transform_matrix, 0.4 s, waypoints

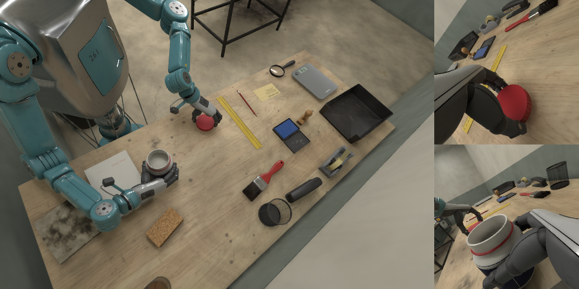R 407 -309 53, -8 92 -39, 100 9 0, 87, tips 14 -8 124, 21 94 125, 4 94 125. L 525 -79 31, 1 0 -100, -100 -5 -1, 71, tips 15 -5 125, 21 -91 126, 4 -92 125. Camera 554 -535 723, 5 46 -88, 98 15 13
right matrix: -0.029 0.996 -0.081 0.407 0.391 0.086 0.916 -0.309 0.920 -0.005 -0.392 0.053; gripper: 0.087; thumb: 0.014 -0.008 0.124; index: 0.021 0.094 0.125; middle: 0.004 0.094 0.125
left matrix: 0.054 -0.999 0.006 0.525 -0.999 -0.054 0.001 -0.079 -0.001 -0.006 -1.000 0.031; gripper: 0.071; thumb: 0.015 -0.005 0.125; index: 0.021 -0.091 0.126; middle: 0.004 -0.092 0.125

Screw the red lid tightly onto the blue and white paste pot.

right matrix: -0.031 0.996 -0.080 0.429 0.390 0.086 0.917 -0.241 0.920 -0.003 -0.392 0.061; gripper: 0.072; thumb: 0.016 0.011 0.128; index: 0.021 0.078 0.125; middle: 0.004 0.084 0.125
left matrix: 0.175 -0.985 0.002 0.492 -0.984 -0.175 0.007 -0.083 -0.007 -0.003 -1.000 0.108; gripper: 0.057; thumb: 0.016 -0.025 0.124; index: 0.020 -0.078 0.126; middle: 0.004 -0.084 0.125
